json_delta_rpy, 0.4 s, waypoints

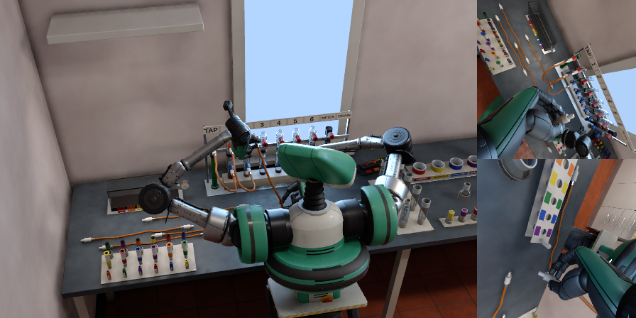R 370 12 130, -14 81 -57, -67 -50 -55, 7, tips 15 33 124, 24 55 125, 6 55 125, -10 42 56, -22 42 51. L 393 127 422, 46 -75 -47, -26 -62 74, 9, tips 13 -30 125, 25 -53 126, 6 -54 125, -10 -43 56, -22 -42 51. Base. Camera -1066 408 1520, 78 -12 -62, -17 -99 -2

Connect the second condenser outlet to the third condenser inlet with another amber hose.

{"right": {"position": {"x": 32.1, "y": -0.8, "z": -6.2}, "rotation": {"roll": -7.0, "pitch": -14.7, "yaw": 7.5}, "grip": 0.00, "thumb": {"thumb_x": 0.4, "thumb_y": 14.2, "thumb_z": -4.3}, "index": {"index_x": -2.2, "index_y": -6.7, "index_z": -2.4}, "middle": {"middle_x": -0.9, "middle_y": -6.3, "middle_z": -3.0}, "ring": {"ring_x": -0.2, "ring_y": 0.2, "ring_z": -0.1}, "little": {"little_x": 0.8, "little_y": -0.8, "little_z": 0.4}}, "left": {"position": {"x": 20.7, "y": 1.8, "z": -59.4}, "rotation": {"roll": 10.4, "pitch": 11.4, "yaw": 3.8}, "grip": 0.00, "thumb": {"thumb_x": 4.5, "thumb_y": -26.1, "thumb_z": -9.0}, "index": {"index_x": -4.1, "index_y": 12.4, "index_z": -5.0}, "middle": {"middle_x": -0.6, "middle_y": 10.4, "middle_z": -5.1}, "ring": {"ring_x": -0.1, "ring_y": -0.3, "ring_z": -0.2}, "little": {"little_x": 0.7, "little_y": 0.9, "little_z": 0.8}}}
